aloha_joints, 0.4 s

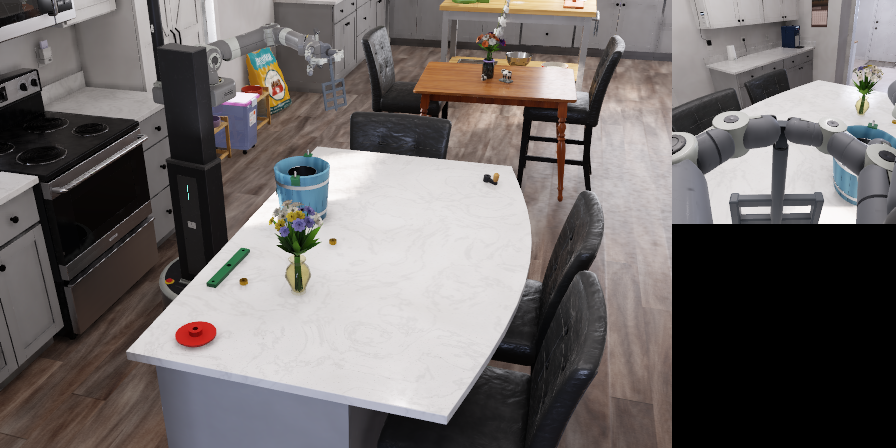R joints 11 85 -97 118 80 4 96, 30 -653 499, -64 -77 0, -76 64 -11, 2, tips 0 -15 157, 30 95 177, 0 10 159, -30 95 177. Torso joints 959. Base. Camera -2504 -2013 1234, 79 42 -46, 46 -89 -1
[0.200, 1.478, -1.692, 2.058, 1.396, 0.078, 1.675, 0.02, 0.000, -0.015, 0.157, 0.030, 0.095, 0.177, 0.000, 0.010, 0.159, -0.030, 0.095, 0.177, 0.959, 0.000, 0.000, 0.000]

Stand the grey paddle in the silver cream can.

[0.200, 1.481, -1.694, 2.058, 1.394, 0.081, 1.676, 0.00, 0.000, 0.002, 0.147, 0.030, 0.095, 0.177, 0.000, -0.019, 0.137, -0.030, 0.095, 0.177, 0.959, -0.133, -0.005, 0.072]
